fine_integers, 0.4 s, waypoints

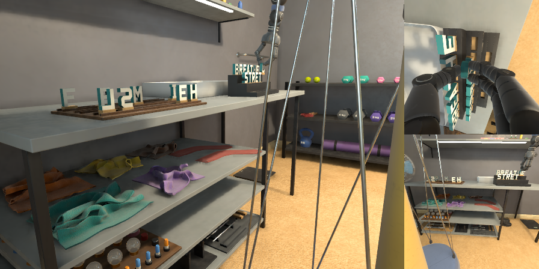R 686 -865 981, 21 4 -98, -97 -14 -22, 12, tips 0 -32 177, 15 2 173, -15 2 173. Base. Camera -118 645 906, 64 -74 -21, -76 -65 -2
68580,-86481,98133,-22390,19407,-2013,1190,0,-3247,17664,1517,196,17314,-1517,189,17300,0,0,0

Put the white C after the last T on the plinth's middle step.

68448,-86154,94046,-22366,19388,-2212,0,0,-2697,17539,1517,-253,17092,-1517,-271,17071,6,1,3
